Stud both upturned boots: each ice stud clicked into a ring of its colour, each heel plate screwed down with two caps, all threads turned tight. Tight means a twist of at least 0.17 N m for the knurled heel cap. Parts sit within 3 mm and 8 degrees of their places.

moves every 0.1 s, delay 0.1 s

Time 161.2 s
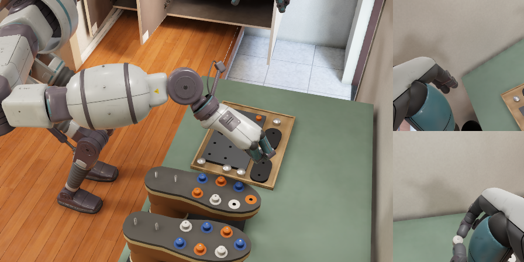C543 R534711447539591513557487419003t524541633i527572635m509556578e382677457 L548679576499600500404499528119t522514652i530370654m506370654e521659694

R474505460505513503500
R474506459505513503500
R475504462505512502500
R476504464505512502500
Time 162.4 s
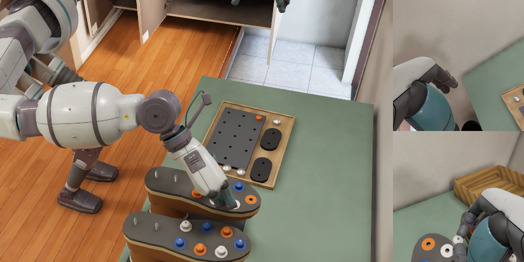C543 R517715422538591513533500405003t524541633i527572635m509556578e373680457 L548679576499600500404499528119t522514652i530370654m506370654e521659694

R508514502
R510517503
R508516502
R505512501
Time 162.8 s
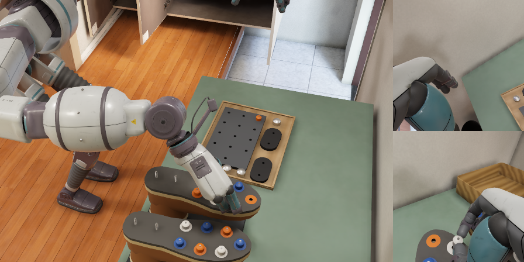C543 R521721423538591513533500406003t524541633i527572635m509556578e376680457 L548679576499600500404499528119t522514652i530370654m506370654e521659694

R502509501
R500507501
R500504500
hold
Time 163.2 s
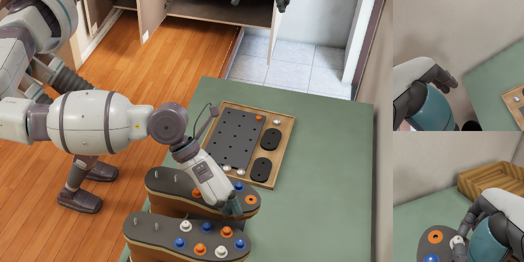C543 R521724423538591513533500405003t525541633i527572635m509556578e376681457 L548679576499600500404499528119t522514652i530370654m506370654e521659694

hold
Rt501504498i500497499
R500500500t501500500i500499500
Rt500499500i500501500
Rt500499500
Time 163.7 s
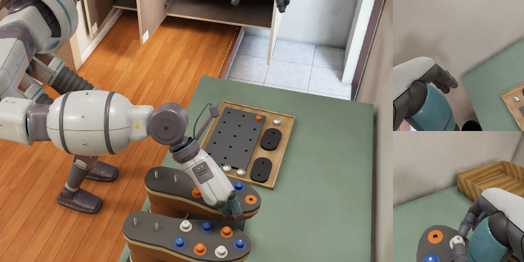C543 R521724423538591513533500405004t525540633i527573636m509556578e376681457 L548679576499600500404499528119t522514652i530370654m506370654e521659694

Rt500499500i500501500
Rt500498500i500501500
R500500501t500494500i500505499m500500501
R500499501t500493500i499508499m500499506
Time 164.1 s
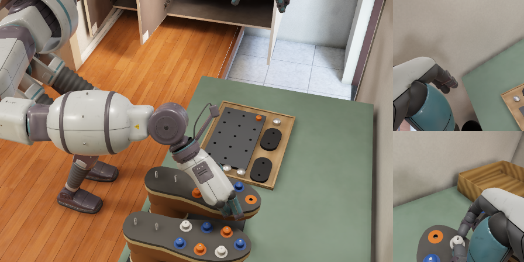C543 R521724423538591513533500405007t525538633i527576635m509556578e376681457 L548679576499600500404499528119t522514652i530370654m506370654e521659694

R500493501i499506500m500499507
R500486502t500501500i499501500m500500507
R502479510499501502500t500504500m500500507
R505476521499502504500i500498500m500500507
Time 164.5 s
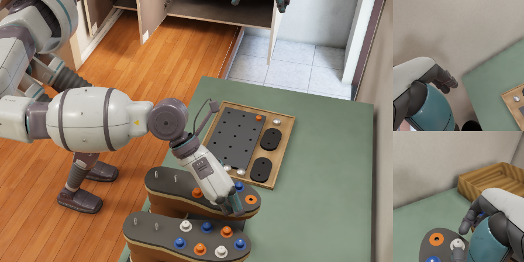C543 R521719424538592513532500405012t524535633i526580635m509555587e377679457 L548679576499600500404499528119t522514652i530370654m506370654e521659694

R511481537499502507500
R514492550498503510500m499500503e529486503
R516497556497503511500
R516500557497504511500
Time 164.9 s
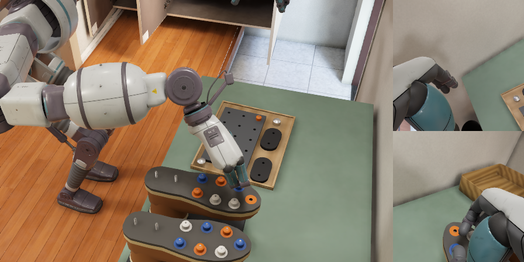C543 R526714443527596509528501404009t525537633i526579635m508555592e388673458 L548678576499600500404499528119t522514652i530370654m506370654e521659694

R516502556498504511500
R516504556498503511500
R515509555498503509500e544486513
R514514554498504507500e541492513
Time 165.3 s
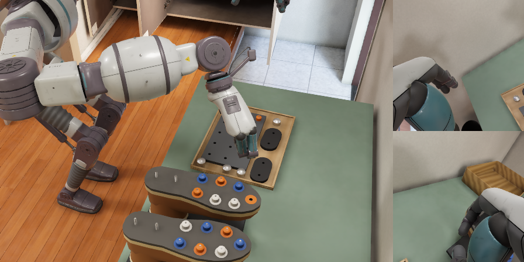C543 R532716466514599504523501403009t524537633i526579635m508555592e405665462 L548679576499600500404499528119t522514652i530370654m506370654e521659694

R513520552499504505500e541495514
R513523551500504504500e539494515
R513525549500504503500e539497516
R513526549500504503500e539500517
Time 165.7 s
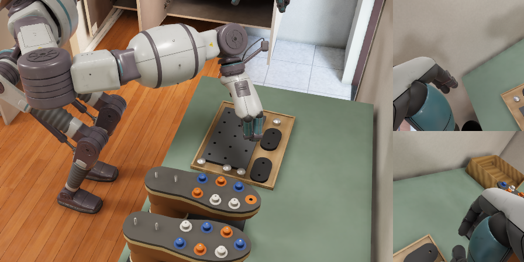C543 R538725487509600502517501401009t524537633i526579635m508555592e422664468 L548679576499600500404499528119t522514652i530370654m506370654e521659694

R513527549500504503500e540501519
R512526549500503503500e541504521
R512526549500503503500
R512526548500504503500
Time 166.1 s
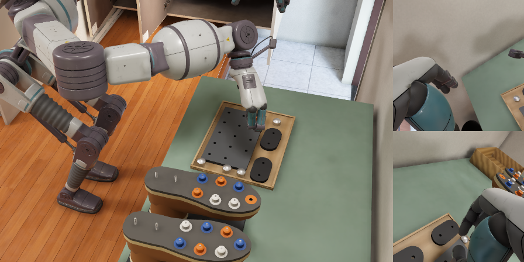C543 R543736508505600502511501401009t524537633i526579635m508555592e439665477 L548679576499600500404499528119t522514652i530370654m506370654e521659694

R513526549499504502500
R512526548499504502500e540510529 Le500500500
R511524545500503503500e537512528
R510522540500503502500e532522524
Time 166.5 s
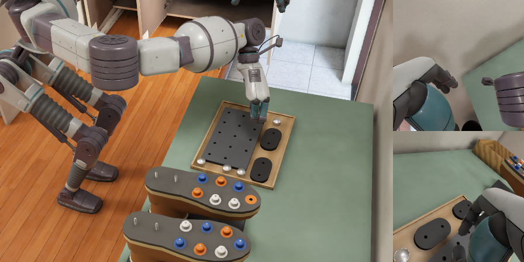C543 R548747528501600500505500400009t524537633i526579635m508555592e456668488 L548679576499600500404499528119t522514652i530370654m506370654e521659694

R508515530500502501500e522536514
R504511518500501501500e512552504
R502504506e504538500
R499504501e501519499
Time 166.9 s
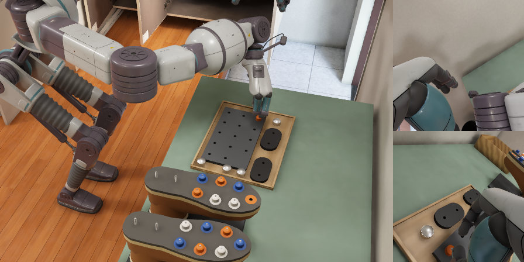C543 R550752537499600500503500400009t524537633i526579635m508555592e462685492 L548679576499600500404499528119t522514652i530370654m506370654e521659694

hold
R500501501500500500500
R500501500
R500506500
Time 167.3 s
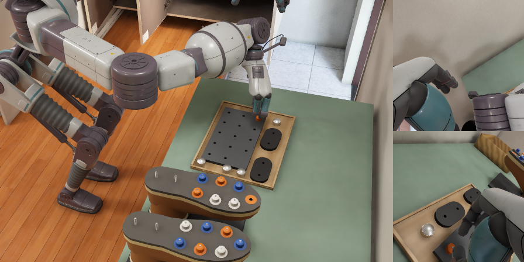C543 R550752537500600500503500400009t524537633i526579635m508555592e462685492 L548679576499600500404499528119t522514652i530370654m506370654e521659694

R500512500e500511500
R500516500e500517500
R500517500t500501500i500499500e500518500
R499515500t499504500i500495500e500516500
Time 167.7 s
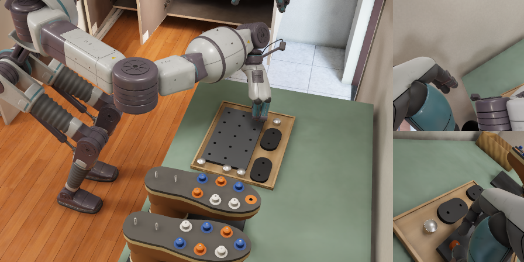C543 R550758537500600500503500400009t524537633i526579635m508555592e462691492 L548679576499600500404499528119t522514652i530370654m506370654e521659694

R500511500e500513500
R500506500t500504500i501495500
Rt500499500i500495500
Rt501500499i501498499
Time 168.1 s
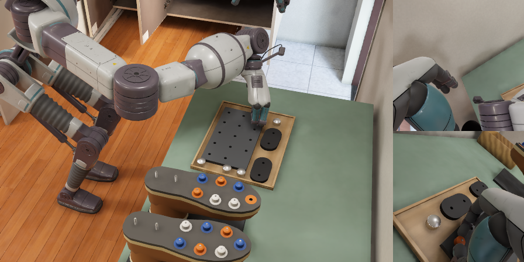C543 R550761537500600500503500400004t524540633i527575635m508555592e462694492 L548679576499600500404499528119t522514652i530370654m506370654e521659694

Rt501504497i501496497m501500496
Rt501508496i501494496
Rm500500496
Rt501508498i501493498m500500496
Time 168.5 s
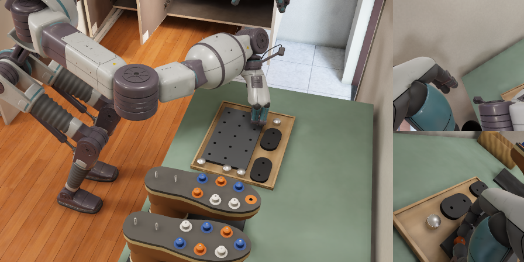C543 R550761537500600500503500400003t524541632i527573634m509555589e462694492 L548679576499600500404499528119t522514652i530370654m506370654e521659694

Rm500500496
Rm500500496
Rm500500496
hold
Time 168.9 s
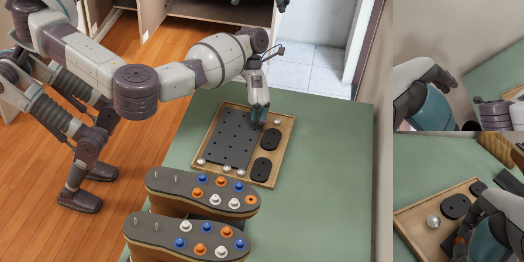C543 R550761537500600500503500400003t524541633i527573635m509555584e462694492 L548679576499600500404499528119t522514652i530370654m506370654e521659694

Rm500500496
hold
R500500500
R500496500m500501498
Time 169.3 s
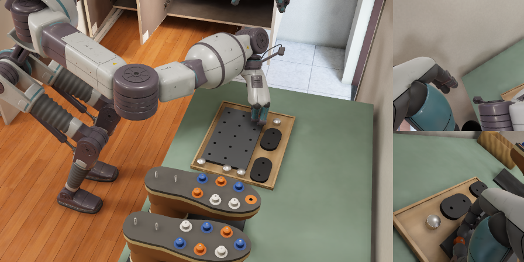C543 R550761537500600500503500400003t524541633i527573635m509555580e462694492 L548679576499600500404499528119t522514652i530370654m506370654e521659694

R500490500e500488500
R500479497e499470499
R499471492e496459497
R495469477e487453491
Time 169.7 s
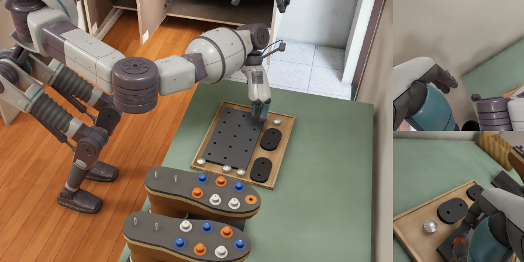C543 R550753536500600500503500400003t524541633i527573635m509556578e462684491 L548679576499600500404499528119t522514652i530370654m506370654e521659694

R493470461e476462482
R492471451e471479477
R492473450
R493473451
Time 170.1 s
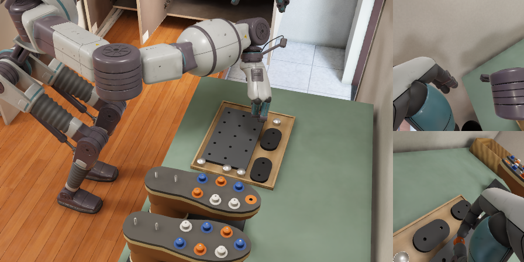C543 R547741517500600500503500400003t524541633i527573635m509556578e450673483 L548679576499600500404499528119t522514652i530370654m506370654e521659694

R493472452
R492473452e472492482
R492473451e472494483
R492473451e473493485
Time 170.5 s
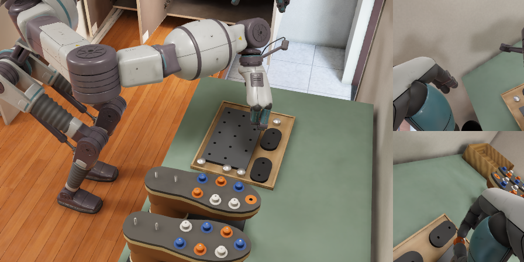C543 R543730497500600500503500400003t524541633i527573635m509556578e438669475 L548679576499600500404499528119t522514652i530370654m506370654e521659694

R492472451e475493487
R492474451e477493489
R492474451e478494490
R492478450e480496491
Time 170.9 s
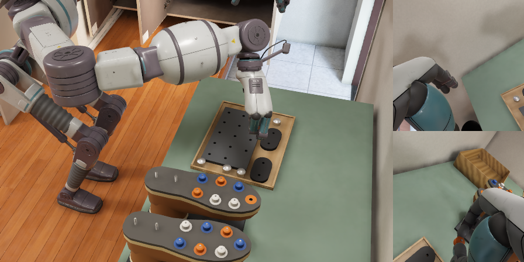C543 R540718476500600501503501400003t524541633i527573635m509556578e428666471 L548679576499600500404499528119t522514652i530370654m506370654e521659694

R492482448e481500491
R491488446
R491493445
R491499445
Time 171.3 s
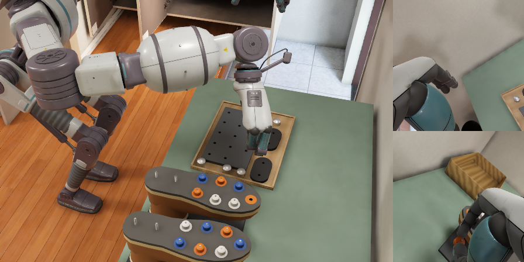C543 R536712453499600501503501400003t524541633i527573635m509556578e420665467 L548679576499600500404499528119t522514652i530370654m506370654e521659694

R492503446
R492504449e488508494
R493504455
R495504467
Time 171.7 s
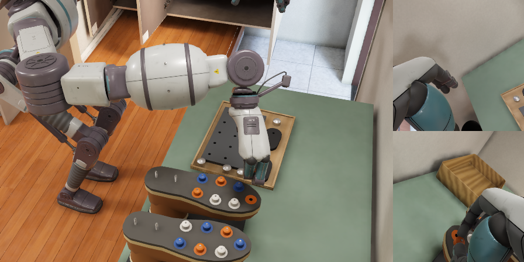C543 R532714432499600501503501400003t524541633i527573635m509556578e416668465 L548678576499600500404499528119t522514652i530370654m506370654e521659694

R497503480
R499501492
R500500498
hold
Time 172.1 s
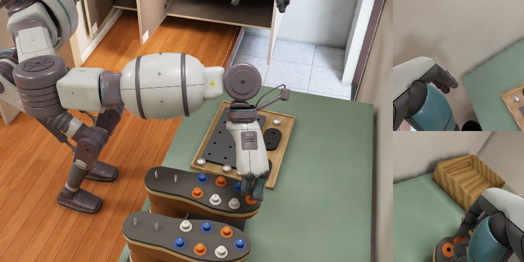C543 R531714426500600500503500400003t524541633i527573635m509556578e415668465 L548679576499600500404499528119t522514652i530370654m506370654e521659694

hold
R500507500
R500513500
R500518499
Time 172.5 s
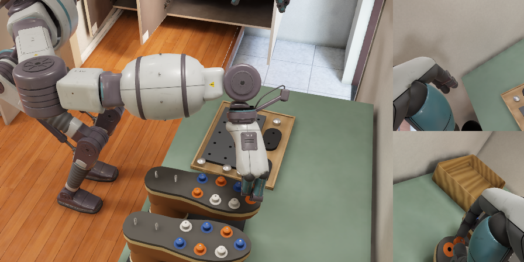C543 R531717427500600500503500400003t524541633i527573635m509556578e415669464 L548679576499600500404499528119t522514652i530370654m506370654e521659694

R500518499
R500516500
R500511500
R500505500
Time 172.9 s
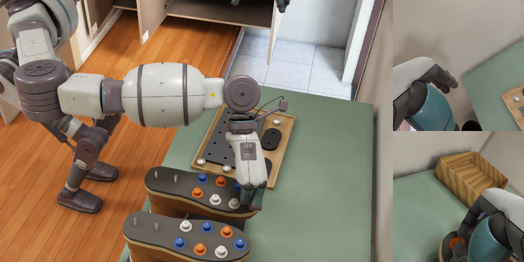C543 R531723426500600500503500400003t524541633i527573635m509556578e414671464 L548679576499600500404499528119t522514652i530370654m506370654e521659694

hold
hold
Rt501503499i501496498
R500499500t501500500i500499500
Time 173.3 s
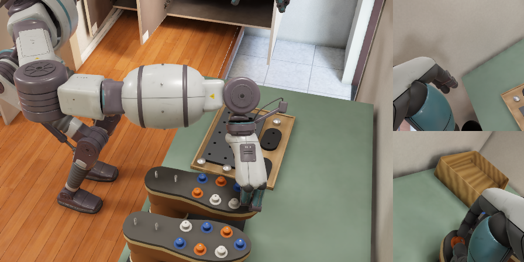C543 R531724426500600500503500400003t524541633i527573635m509556578e414671464 L548679576499600500404499528119t522514652i530370654m506370654e521659694

Rt500499500i500501500
hold
Rt500499500i500501500
Ri500501500
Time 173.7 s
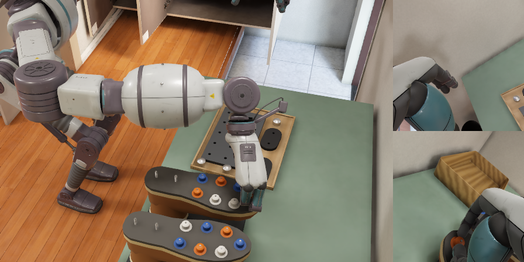C543 R531723426500600500503500400006t524539633i527575636m509556578e414671464 L548679576499600500404499528119t522514652i530370654m506370654e521659694

R500500501t500495500i499506500m500500501
R500499501t500495499i499507499m500499506
R500494501t500497500i499505500m500500507
R500487500m500500507
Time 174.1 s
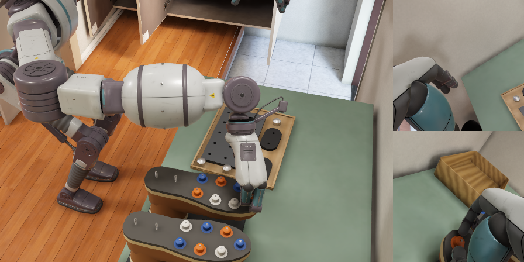C543 R531723427500600500503500400013t524535633i526581635m509555583e414670464 L548679576499600500404499528119t522514652i530370654m506370654e521659694

R500477500m500500507e500496501
R500471501i500499500m500499506
R499475501m500499505
R499483500m500499503
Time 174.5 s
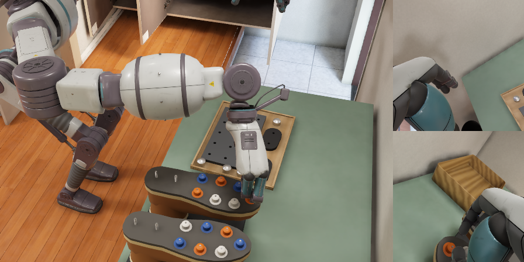C543 R531712427500600500503500400012t524535633i526581636m509555591e415667465 L548679576499600500404499528119t522514652i530370654m506370654e521659694

R499492500m500500502
hold
hold
hold
Ri500501500
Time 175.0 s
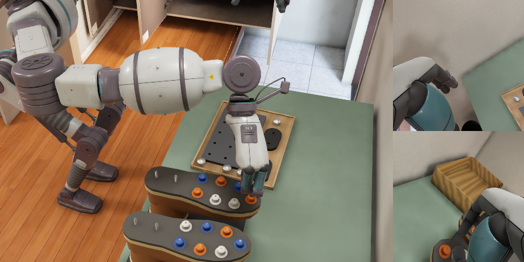C543 R531710427500600500503500400012t524535633i526581635m509554593e415667465 L548679576499600500404499528119t522514652i530370654m506370654e521659694

Rt516508503i499511504m500500507
Rt544528499i500545510m498514539
Rt558550486i505573500m496566561
Rt545565468i507579481m498620535
Rt511567458i510553475m500620493
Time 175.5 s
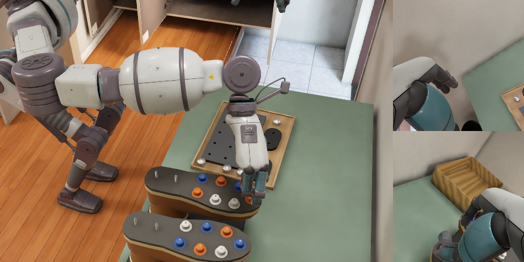C543 R531710427500600500503500400025t576568630i527639644m506588648e415667465 L548679576499600500404499528119t522514652i530370654m506370654e521659694

Rt488550466i509524482
Rt485527480i505504496m501516489
Rt492505497i498486513m500491507
Rt497482512i489452532m499445526
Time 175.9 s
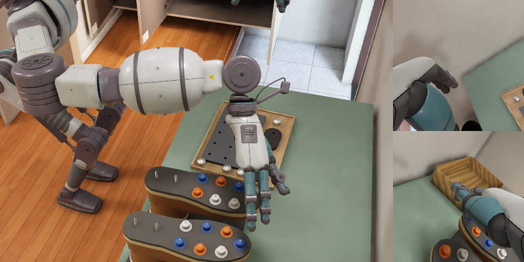C543 R531710427500600500503500400031t575628590i537674623m506683632e415667465 L548679576499600500404499528119t522514652i530370654m506370654e521659694

Rt489463518i489412533m500393502
Rt474448513i494406518m502387458
Rt460445497i499431502m503427444
Rt470463494i501464495
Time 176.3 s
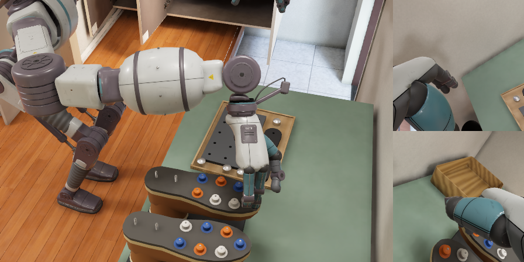C543 R531710427500600500503500400000t556587608i525581658m507564622e415667465 L548679576499600500404499528119t522514652i530370654m506370654e521659694

Rt481478493i501489497m501496488
Rt492495496i501494498m500499493
R500501499t497498499i501495499m500500494
R500504499t498500499
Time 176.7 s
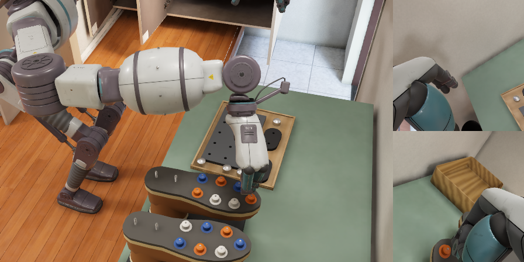C543 R531710427500600500503500400000t532555600i526562654m508554596e415667465 L548679576499600500404499528119t522514652i530370654m506370654e521659694

R500508499m500500498
R500511500i500499500
R500512500
R500513500
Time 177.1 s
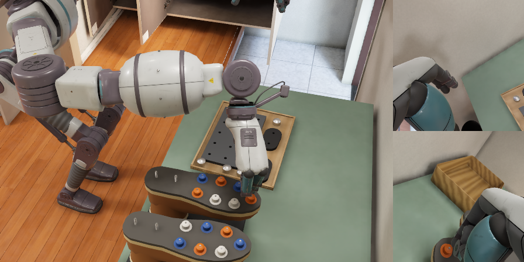C543 R531714427500600500503500400000t530555600i526561654m508554593e414668465 L548679576499600500404499528119t522514652i530370654m506370654e521659694

R500514500
R500515500
R500518500
R500519500
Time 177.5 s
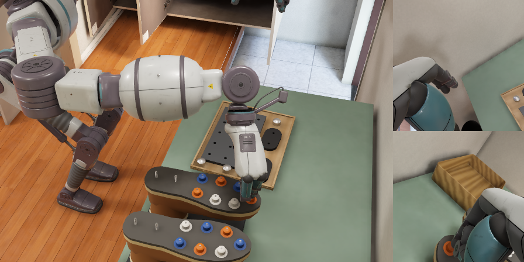C543 R531717427501600499503499400000t530555600i526560654m508554593e414669464 L548678576499600500404499528119t522514652i530370654m506370654e521659694

R501516500
R501508499i500499500
R501499500
R500493500
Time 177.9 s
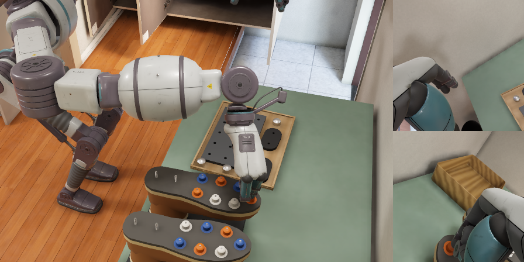C543 R531717426501600500503500400000t530554600i526560654m508554593e414668464 L548679576499600500404499528119t522514652i530370654m506370654e521659694

R499490500e500498501
R496490499500496500500e495500498
R493494498500492500500e487503495
R489495496500487500500e478504492
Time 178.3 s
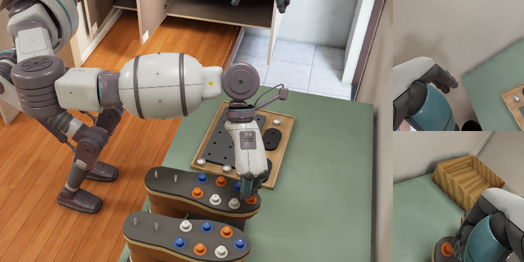C543 R530713426500600500507500400000t530555600i526560654m508554593e412668464 L548679576499600500404499528119t522514652i530370654m506370654e521659694

R485500494500484500500
R485499493500482499500
R484501493500483500500
R487501495500486500500
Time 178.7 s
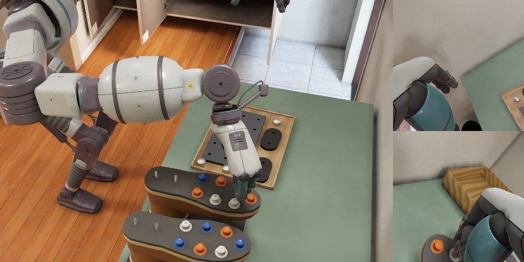C543 R524713424500600500530500405000t530555600i526560654m508554593e399671460 L548679576499600500404499528119t522514652i530370654m506370654e521659694

R491502497500489500500
R496504498
R499507499
R500512500501500500500
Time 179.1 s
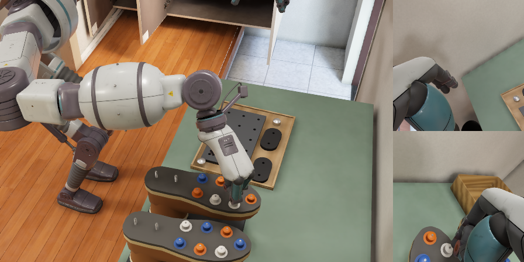C543 R521714423500600499542500409000t530555600i526560654m508554593e395673459 L548678576499600500404499528119t522514652i530370654m506370654e521659694

R500515500
R500515500
R499518500
R500518500
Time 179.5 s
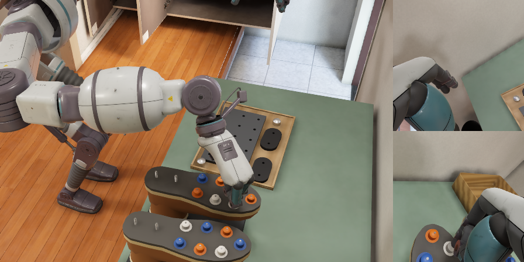C543 R521717423501600499542499409000t530555600i526561654m508554593e394673459 L548678576499600500404499528119t522514652i530370654m506370654e521659694

R500516500
R500508500
R500499500i500497499
R500493500
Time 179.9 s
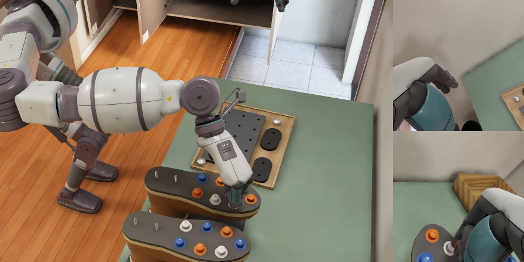C543 R521717423501600500542499409000t530555600i526561654m508554593e394673459 L548679576499600500404499528119t522514652i530370654m506370654e521659694

R500490501
R499491501i500499500
hold
Ri500499500
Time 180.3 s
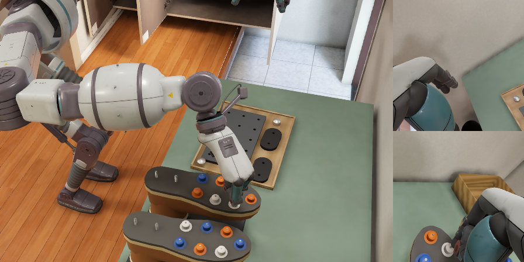C543 R521713423500600500542500409000t530555600i526560654m508554593e394672459 L548678576499600500404499528119t522514652i530370654m506370654e521659694

hold
hold
hold
R503496512e503503500
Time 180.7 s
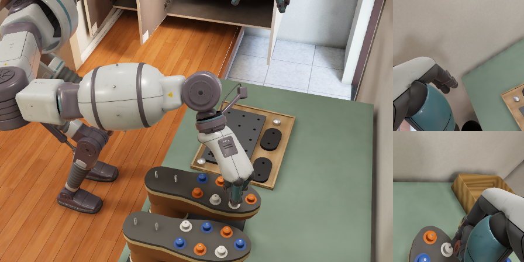C543 R521714423500600500542500409000t530555600i526559653m508554593e394672459 L548679576499600500404499528119t522514652i530370654m506370654e521659694

R507494523e505501501
R508498528
R507502526
R505506518
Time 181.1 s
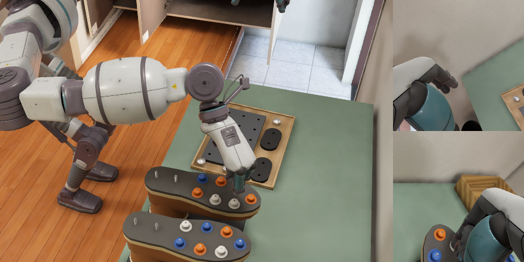C543 R523712432500600500542500409000t530555600i526559654m508554593e397672460 L548679576499600500404499528119t522514652i530370654m506370654e521659694

R503509509
R501512502
R500515500
R500515500
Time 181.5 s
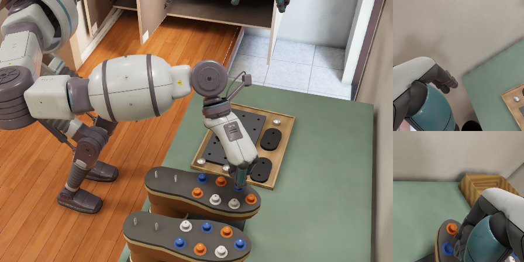C543 R524716435500600500542500409000t530555600i526560654m508554593e397672459 L548679576499600500404499528119t522514652i530370654m506370654e521659694

R499518501
R500518501
R500516500
R500507500
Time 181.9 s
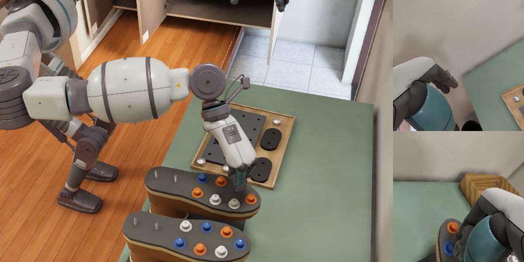C543 R524717435501600499542499409000t530555600i525562654m508554593e397673459 L548678576499600500404499528119t522514652i530370654m506370654e521659694

R500498501i501497499
R500492501i501496499
R498489502i501496499
R489488505i500498499
